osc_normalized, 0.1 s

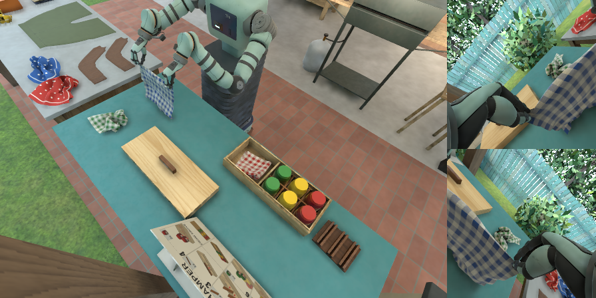R 571 -123 994, 11 0 -99, 99 1 11, 0, tips 13 35 102, 17 47 104, 3 48 104. L 573 101 993, 11 0 -99, -99 -1 -11, 0, tips 12 -33 105, 17 -43 106, 4 -41 106. Base. Camera 1006 773 1646, -45 -33 -83, -68 73 7

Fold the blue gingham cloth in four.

[-0.057, 0.001, -0.033, 0.000, 0.000, 0.000, 1.00, 0.000, 0.000, 0.000, 0.000, 0.000, 0.000, 0.000, 0.000, 0.000, -0.055, -0.001, -0.032, 0.000, 0.000, 0.000, 1.00, 0.000, 0.000, 0.000, 0.000, 0.000, 0.000, 0.000, 0.000, 0.000, 0.000, 0.000, 0.000]
